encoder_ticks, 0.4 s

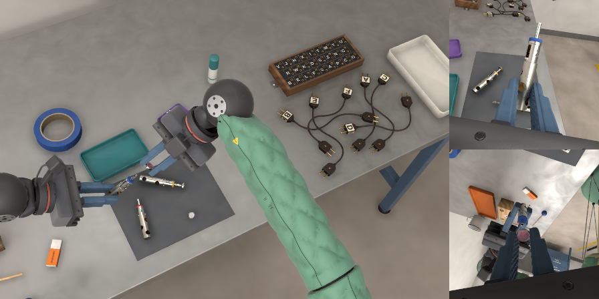R joints 88 30 -73 76 -55 91 -107, 867 -45 268, -33 59 -74, -46 -79 -42, 15. L joints 86 48 -88 111 81 -27 7, 826 33 180, 45 -77 -45, -86 -50 0, 16. Torso joints 609. Camera 381 -214 1227, 50 4 -86, 21 -97 8
3052,2392,1217,2916,1419,3082,830,15,3029,2593,1046,3308,2965,1741,2123,16,609

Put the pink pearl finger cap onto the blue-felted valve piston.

2995,2380,1295,2935,1358,3108,315,13,3026,2593,1045,3308,2962,1743,2123,0,612
